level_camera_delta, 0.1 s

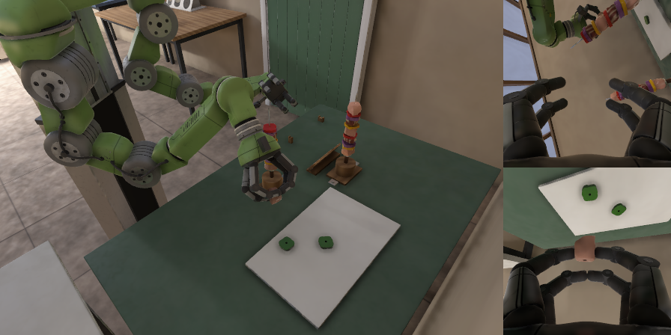R 25 492 473, 36 71 -60, 86 0 51, 22, tips 18 -21 131, 18 16 131, -18 7 128, -18 -7 128. L 59 456 877, 16 -28 -95, 60 79 -13, 60, tips 18 38 139, 18 -38 138, -18 -38 138, -18 38 139. Base. Camera 670, -5 65 76, 100 7 0

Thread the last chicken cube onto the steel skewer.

R511468527500481500486t500505498i500492497m500500500r500500500 L500500500500500500499t500500500i500500500m500500500r500500500 B500500500
